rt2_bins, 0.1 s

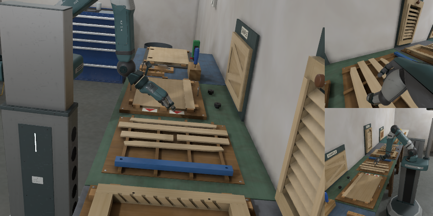R 33 -492 95, 43 -46 -78, -73 -68 0, 34, tips 15 13 124, 15 81 125, 6 44 74. Base. Camera -1361 -559 643, 93 6 -37, 10 -99 8

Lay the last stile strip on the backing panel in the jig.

0 128 128 128 128 128 128 163 128 128 128 128 128 128 128 128 128 151 127 116
